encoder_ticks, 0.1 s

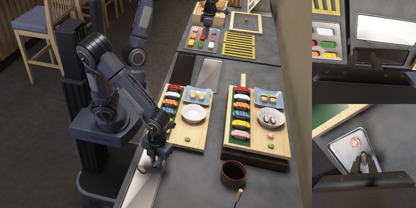R joints -11 7 -37 119 -19 48 -83, 329 -362 871, 0 0 -100, 94 -35 0, 18. L joints 38 12 18 76 -23 85 -20, 412 460 1032, 0 0 -100, -1 -100 0, 37. Torso joints 434. Base. Camera 477 -1025 1753, -17 74 -65, 97 25 2
1921,2129,1631,3402,1835,2595,1104,18,2475,2188,2256,2913,1789,3019,1824,37,434,0,0,2048

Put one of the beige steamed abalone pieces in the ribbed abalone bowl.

1907,2107,1637,3392,1823,2631,1115,16,2475,2187,2256,2914,1789,3018,1824,37,434,0,0,2048
